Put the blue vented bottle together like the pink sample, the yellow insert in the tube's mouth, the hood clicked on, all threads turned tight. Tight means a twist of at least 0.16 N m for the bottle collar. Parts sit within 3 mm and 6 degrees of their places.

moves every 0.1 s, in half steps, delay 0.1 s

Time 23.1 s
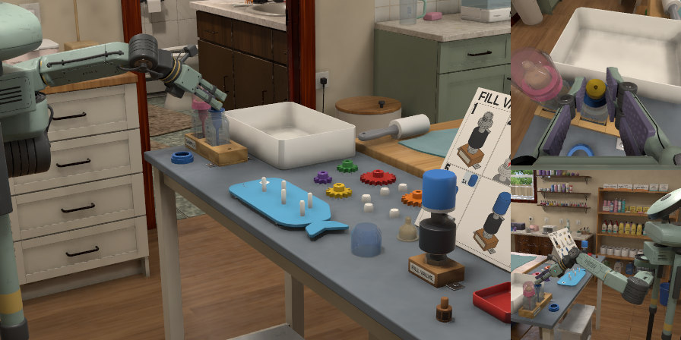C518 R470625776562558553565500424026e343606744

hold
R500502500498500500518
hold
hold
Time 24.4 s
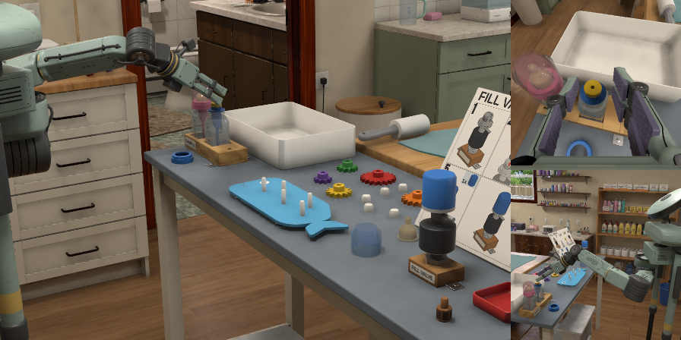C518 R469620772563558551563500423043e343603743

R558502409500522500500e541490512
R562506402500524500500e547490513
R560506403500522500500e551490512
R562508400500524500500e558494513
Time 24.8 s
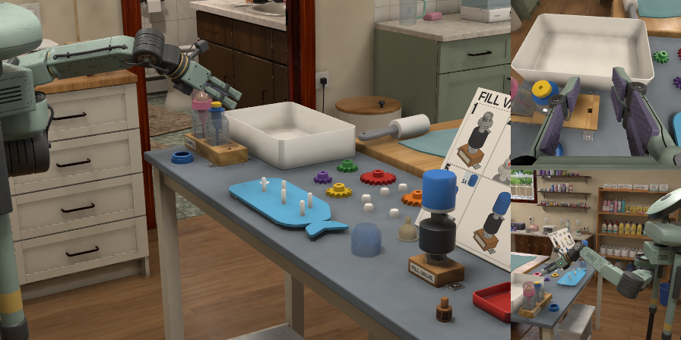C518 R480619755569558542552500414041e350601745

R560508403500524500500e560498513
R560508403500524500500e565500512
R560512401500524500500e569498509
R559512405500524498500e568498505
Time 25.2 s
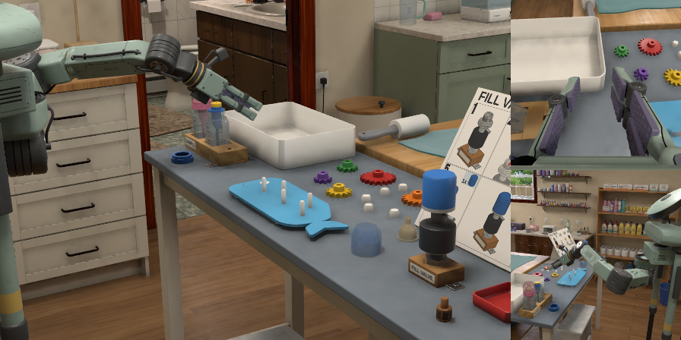C518 R495621732576559529535501406041e367600748

R560514401500524498500
R560514403500524500500
R560514403500524500500
R560516403500524500500
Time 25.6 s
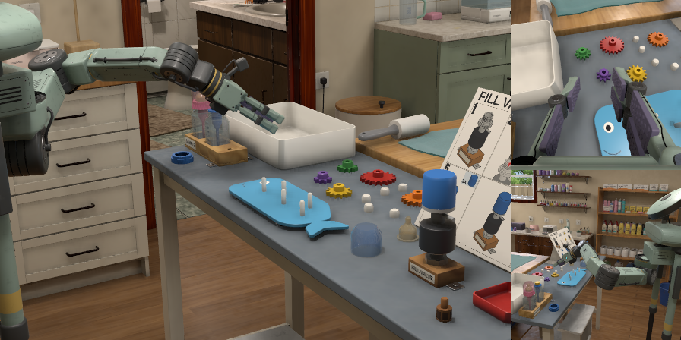C518 R506624714580558517520500402041e379600748

R559518405498522498500
R559518405498522498500e580504484
R559520405500520500500
R558520403500520500500
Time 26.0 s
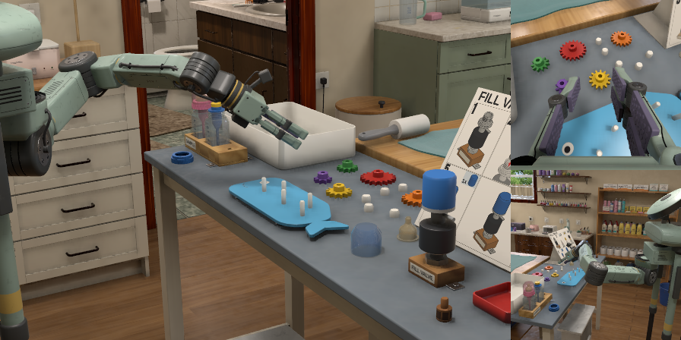C518 R520628691581558502502500400041e402601745

R557522405500520498500
R557524407500520498500
R559526405500520500500
R558526403500518500500
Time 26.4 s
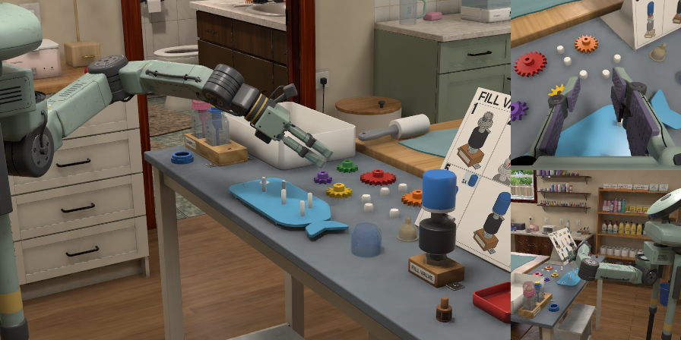C518 R531632674581558492490500400041e415603740

R557528405500518498500e576514452
R557528407500516498500
R558528409500516500500
R556528410500514500500
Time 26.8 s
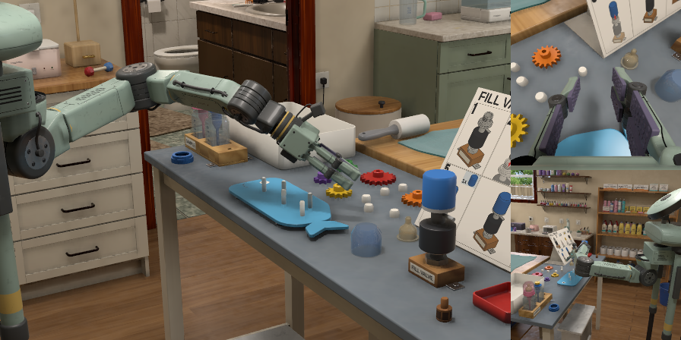C518 R543638653579558482477500403041e432606730

R553528416500514498500
R540522435500512498500
R530516453
R514506479500504500500
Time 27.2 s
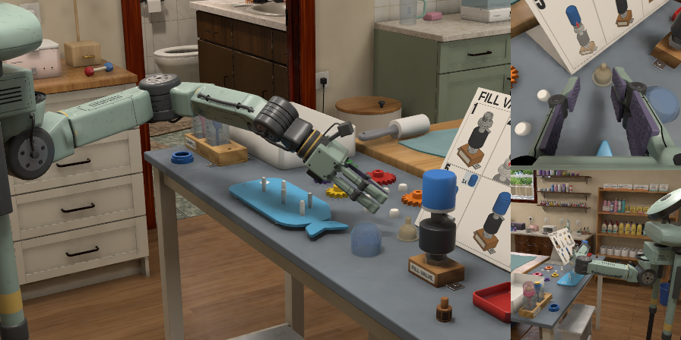C518 R554644636577558474468500405041e445610718

R505502495
hold
hold
R519510494
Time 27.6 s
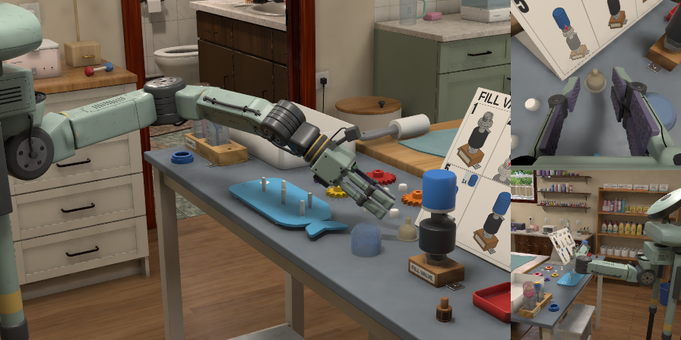C518 R556645633576558472466500406041e446611716

R538520486
R546532483
R538538486
R523536493
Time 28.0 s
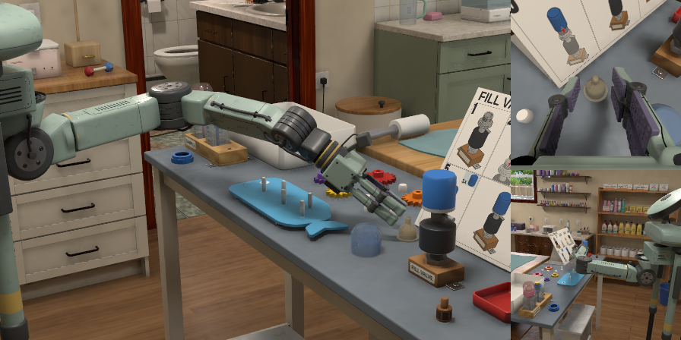C518 R563649630576559472466500406041e451615709

R510532498e503512495
R502520500
hold
hold
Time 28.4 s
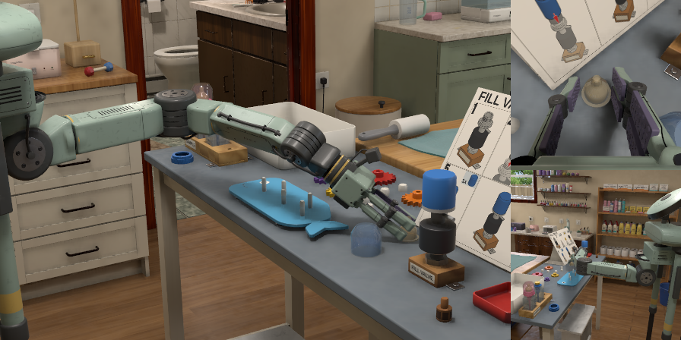C518 R565655630576558472466500406041e452616708

R500500502500500500486
hold
hold
hold
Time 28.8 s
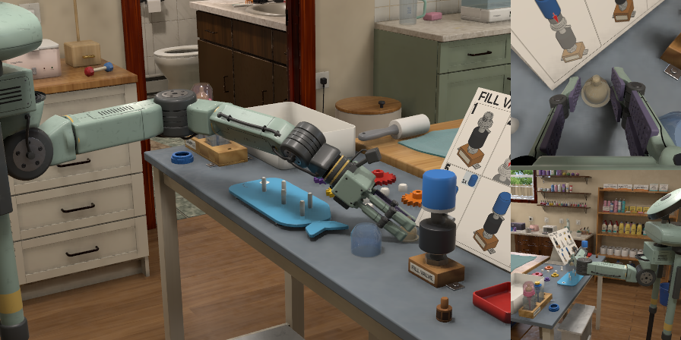C518 R565655630576558472466500406034e452617709

hold
hold
hold
hold
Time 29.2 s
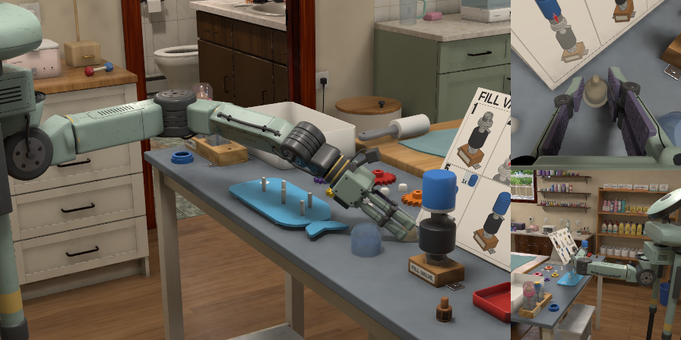C518 R565655630576558472466500406030e452616709

R500480500
R496458503500498500496
R484444522500496498500
R466448543500494500500
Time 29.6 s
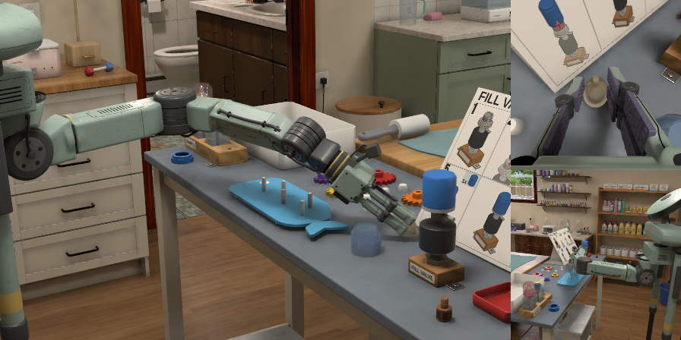C518 R564649630577558473467500406029e451613710

R452456567500490500500
R440464577500488500500
R435470584500488500500e432476570
R433470586498488500500e428474567
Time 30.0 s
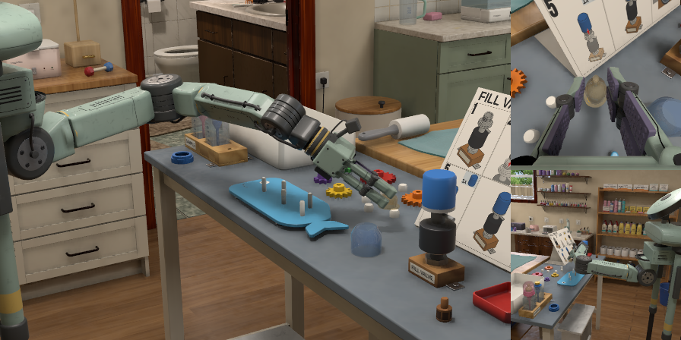C518 R555641642579558478472501404028e443609720

R433472586498488500500
R435472584500486500500
R435474584500484502500
R435476586500484502500
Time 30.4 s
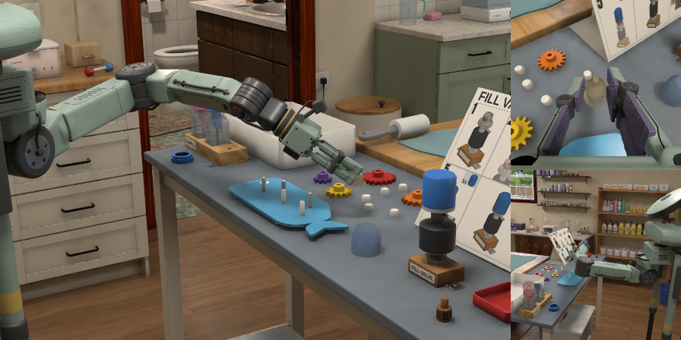C518 R540634662581557486483500401028e423604735

R433476586500484502500
R433476586500482502500e414480537
R432478589500482502500e410480532
R434478588500482502500e410484528
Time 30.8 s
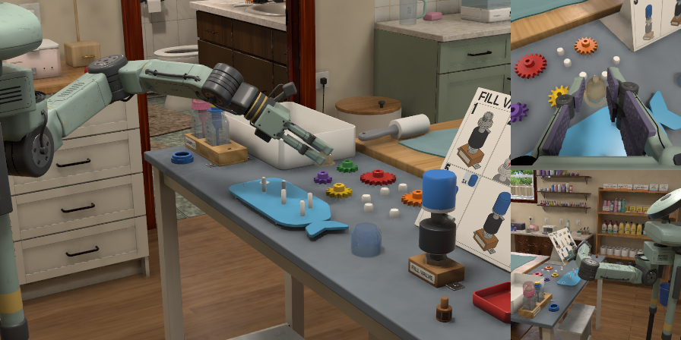C518 R525629680582557496495500400028e405601743

R434478588500482502500e411488524
R432478589500480502500e408490520
R433482586500480500500e411492513
R434484588500478500500
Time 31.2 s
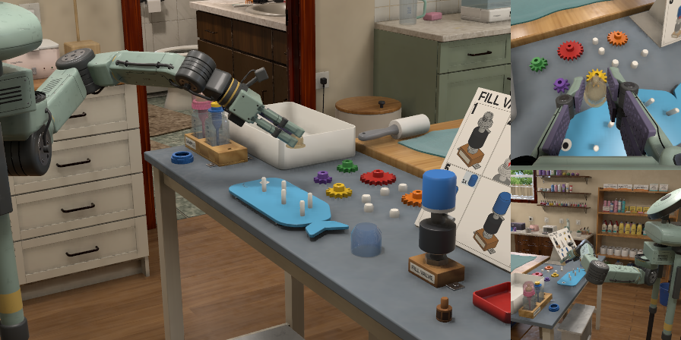C518 R511625698581558507508500400028e386599748

R432484589500476500500
R432486589500478502500
R434486588500478502500
R434486588500476500500
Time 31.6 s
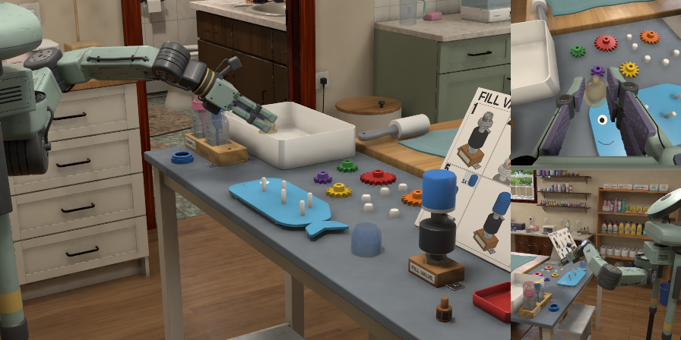C518 R499622715580558518522500402028e372599748

R431488587500476500500e418500488
R430488591500476500500e419500483
R432490589500476502500e426504484
R430492589500476502500e431504481
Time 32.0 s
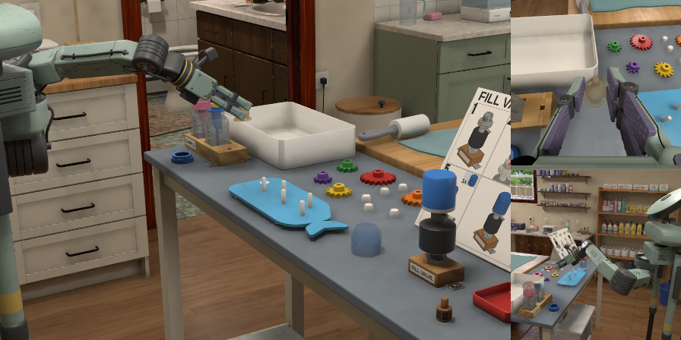C518 R484619733576558531538500407028e355600746

R432492589500476500500e435504478
R432492589500476500500
R433494586500476500500
R438494579500478500500
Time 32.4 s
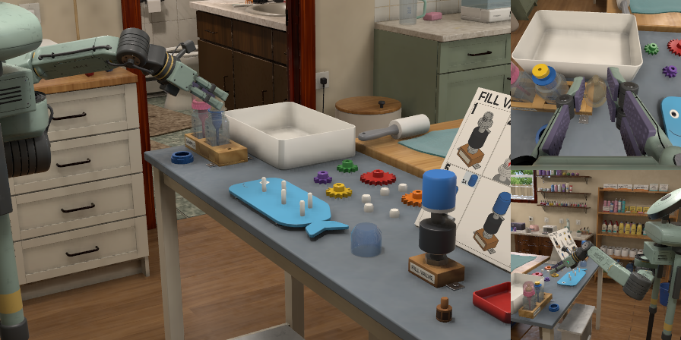C518 R468617754568558545555500416028e338602741

R453494560500482500500
R466496545500486502500
R482498524
hold
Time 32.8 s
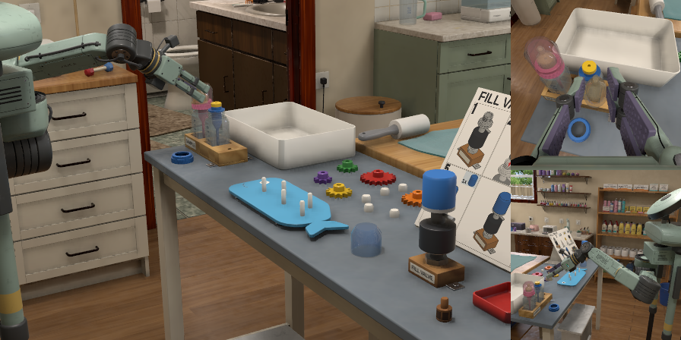C518 R459616766562558552564500423028e333603738

hold
hold
R517502513e515490505
R536504528
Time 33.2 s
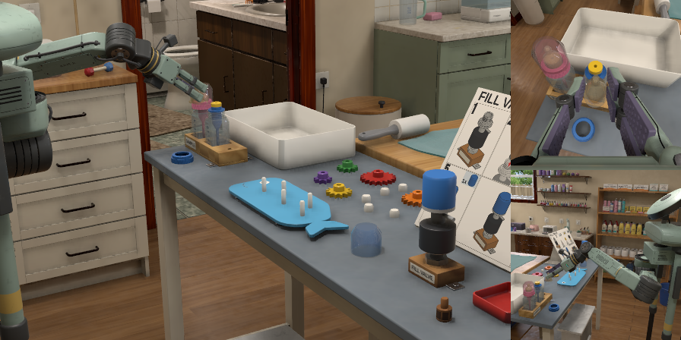C518 R459616766562558552564500423028e333603738

R551506541
R551508543
R537512531
R520516517502500498504
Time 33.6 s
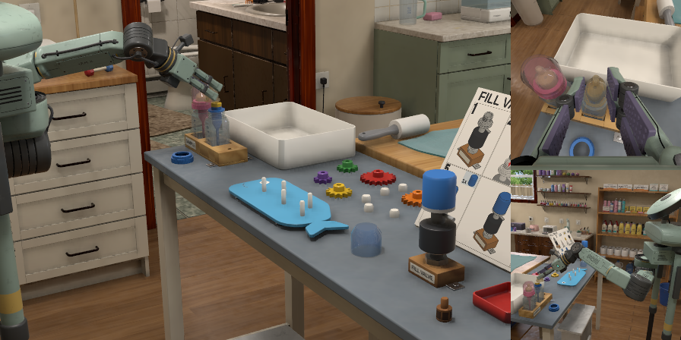C518 R468618774562559552564500423028e341602742

R507512507
R502506502500500500500
hold
R500504500
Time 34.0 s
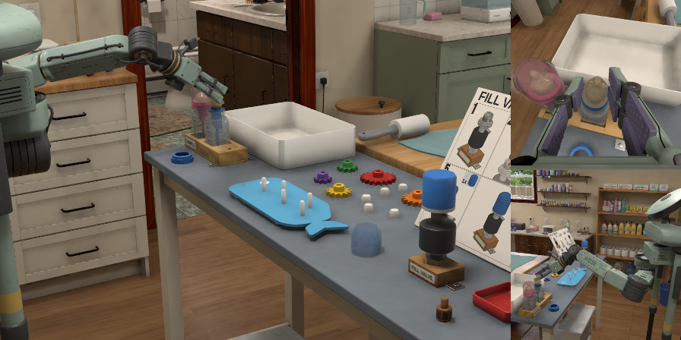C518 R470620776562558552564500423032e344604743

R500506500
R500508500
R500506500
hold
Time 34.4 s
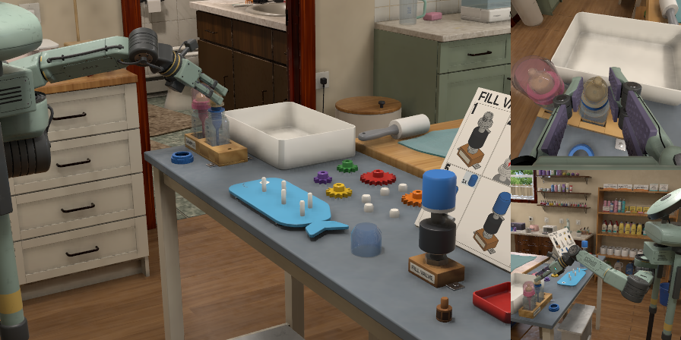C518 R470621776562558552564500424033e344604743

hold
R500512500
R500520500
R500516500
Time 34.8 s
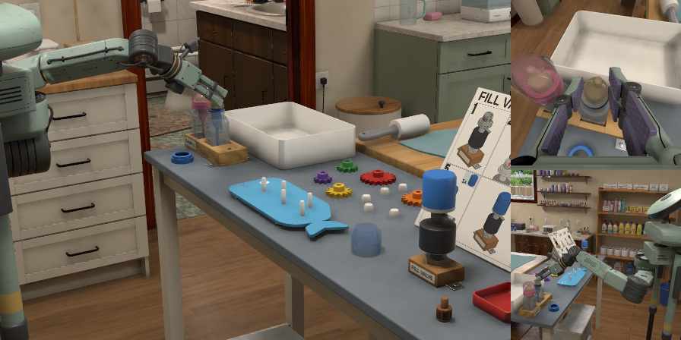C518 R470623776562559552564500423033e344605743

hold
hold
hold
R500502500500500500515
hold
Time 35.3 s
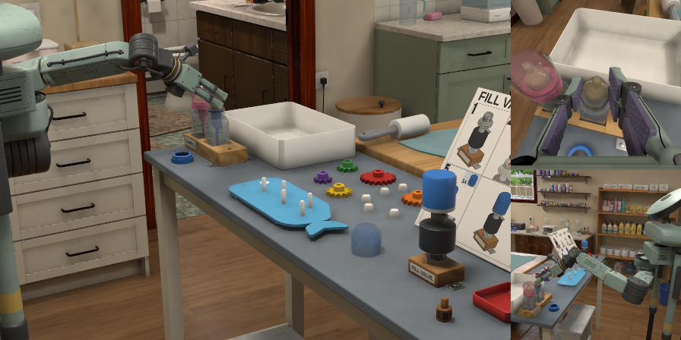C518 R470624776562558552564500423033e343606744

R500500500
R500500500
hold
hold
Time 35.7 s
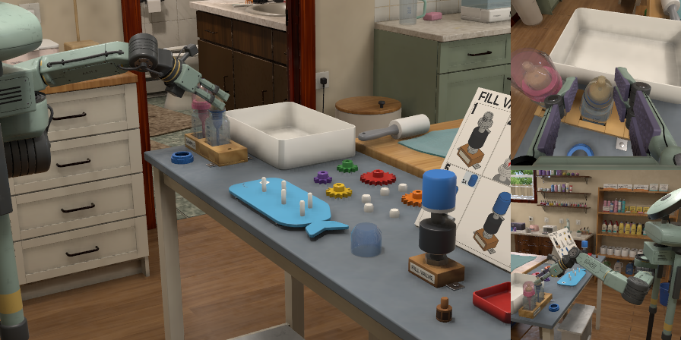C518 R470624776562558552564500423048e343606744

R498490498
R493472493
R486462491494494501500
R482466491485486505500e507456493
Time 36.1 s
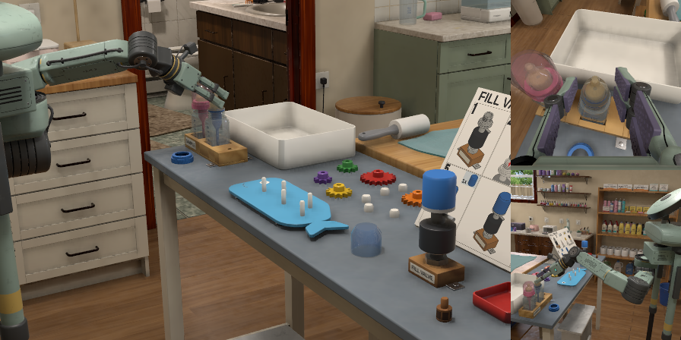C518 R469620775562558552565500424048e343603743

R480476494477480509500
R480486494474478511500
R482492493472476512500
R483498495472476512500
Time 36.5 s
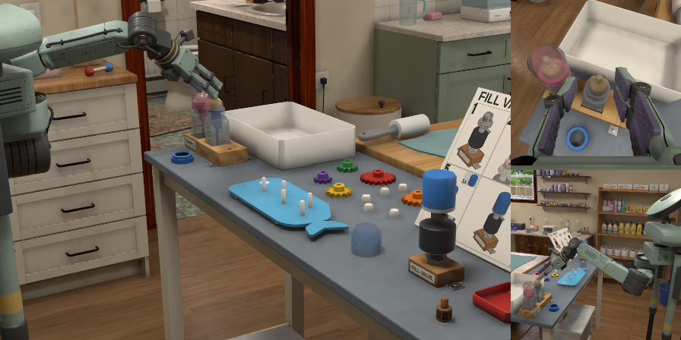C518 R465616773552569550574493433048e346597742

R483500495471476510500
R485500495473476509500
R485500495474476511500
R485500497472476512500
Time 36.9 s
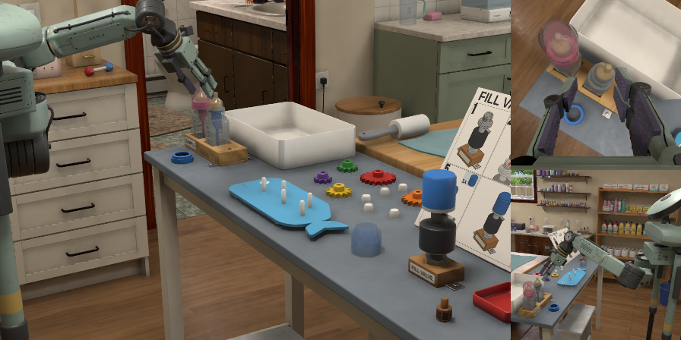C518 R462616772539582543585487448048e351591742

R485500497472476512500e526478499
R483502495474476511500
R482504493474476511522
R485506495472476512500
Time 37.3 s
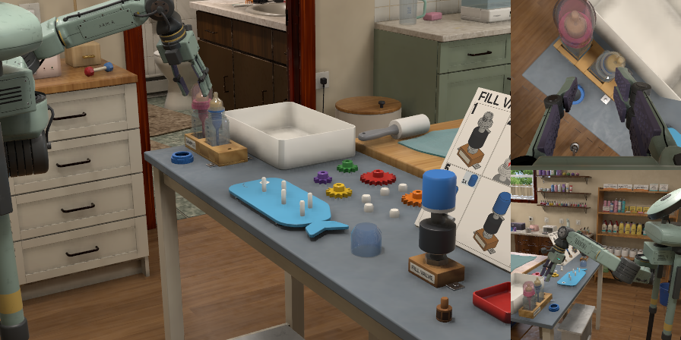C518 R458616771525592531593485467048e357587742

R485508497474474511500
R485510495474474511500
R485518495474474513500e525496501
R485526495476476515500
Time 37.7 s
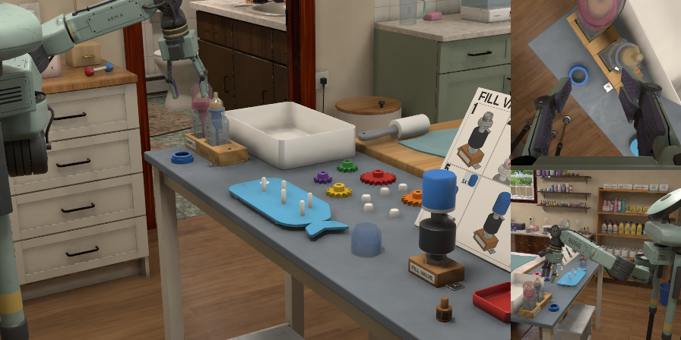C518 R455618770513598516599488487067e363587743

R487532494480478514500
R487534496484480513500
R489526498489464508500
R496514499494432503500e501488496
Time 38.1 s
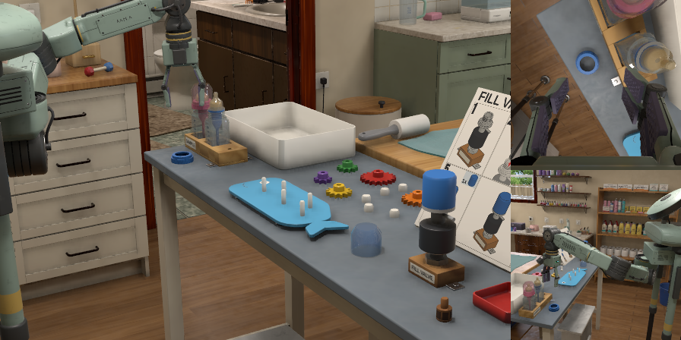C518 R452624769502600502600498505070e367588744

R500504500498408502500e500474490
R500498500500398500500
R500500500500398500500e498476488
R500500500500400500500
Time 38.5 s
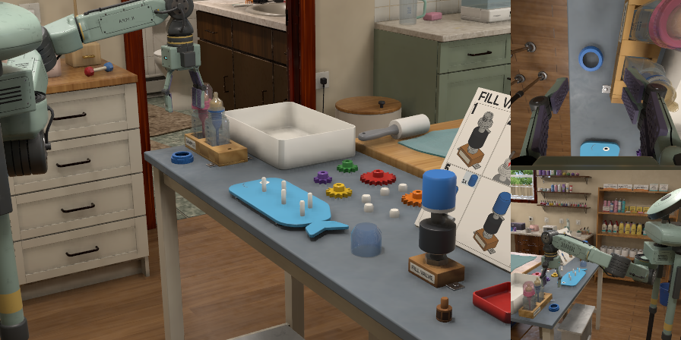C518 R452625769500600500580500560070e367584743

R500498500500400500500e500500500
R500500500500398500500
R500502500500400500500e498506502
R500500500500396500500
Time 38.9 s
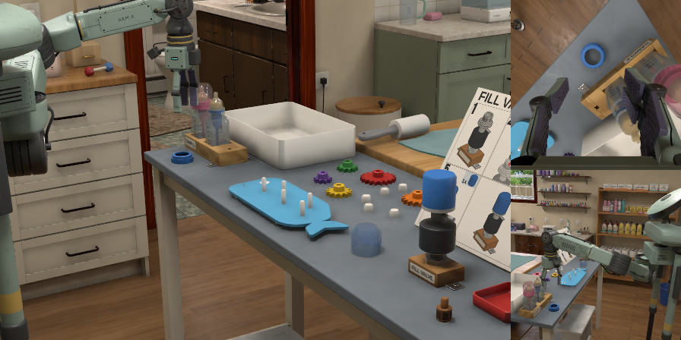C518 R451626769500600500510500599070e367583742

R500510500500420500500
R500528500500460500500
R500550500
R500566500
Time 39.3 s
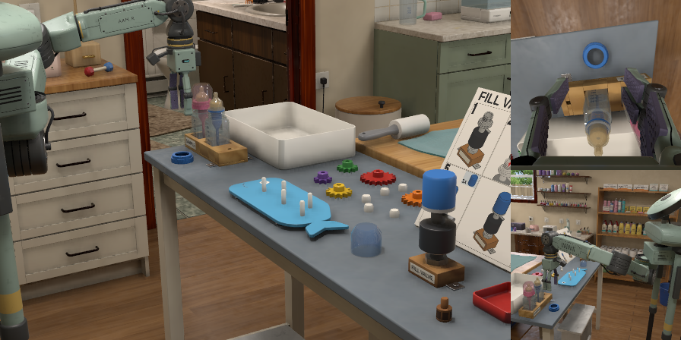C518 R452629769500600500465500594070e366584743

R500568500
R500556500e491522508
R500534500
hold
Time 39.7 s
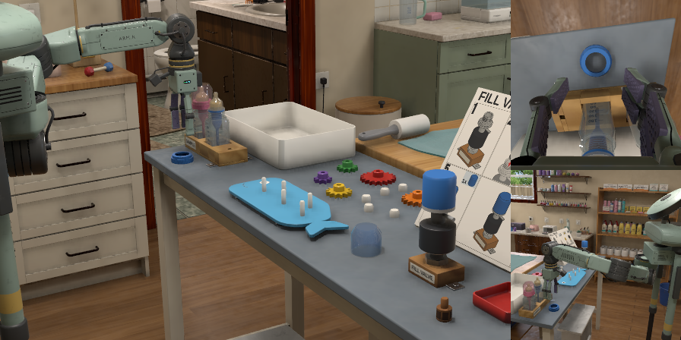C518 R452642769500600500466500594070e365589745

R500504500
R500500500
hold
R498510498
R491530496
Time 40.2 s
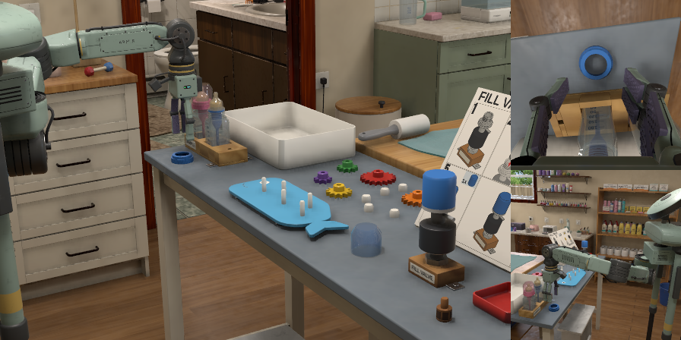C518 R451643769500600500466500594070e365590745

R487548494
R487554496e482520503
R491550498e488516502
R496542499
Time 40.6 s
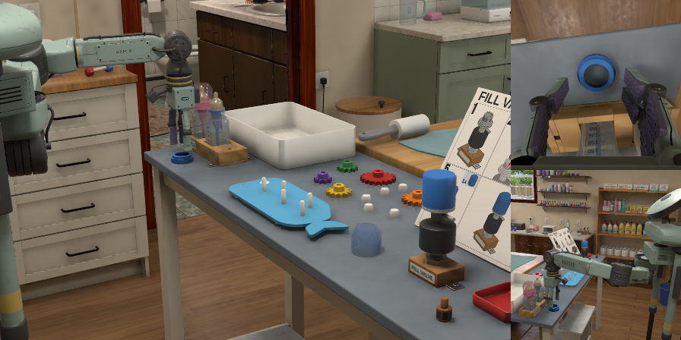C518 R449653768500600500466500594070e361594746

R500528498
R500514500
hold
hold
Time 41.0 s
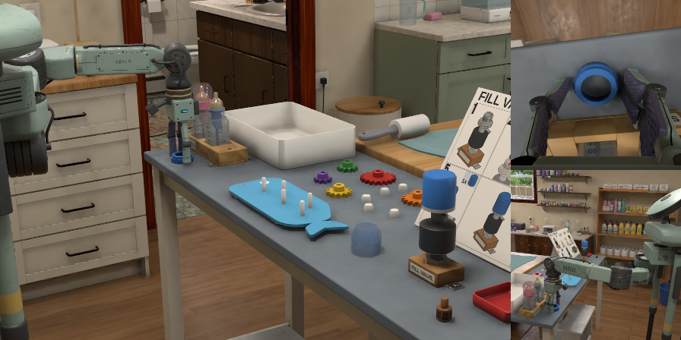C518 R449658768500600500466500594070e361596746

R500500500500500500482
hold
hold
hold
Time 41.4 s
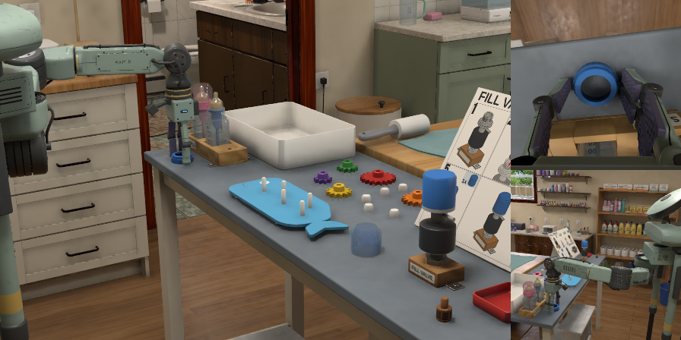C518 R449658768500600500466500594061e361596746

hold
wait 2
R502498500500500500495
hold
R500500500
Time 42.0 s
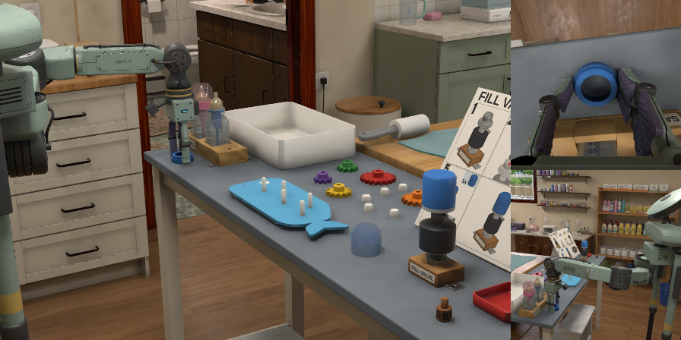C518 R449658768500600500466500594055e361596746

hold
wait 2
R500480500
R502456500500498500500
R507430503500490500500e508464490
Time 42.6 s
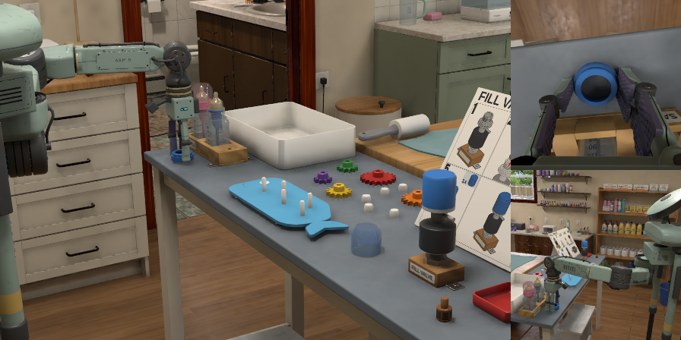C518 R449654768500600500465500594055e361595746

R513414506500482500500e520454488
R520402508500474500500e530450486
R524400509500468500500e538452484
R528408509500466500500e543464490
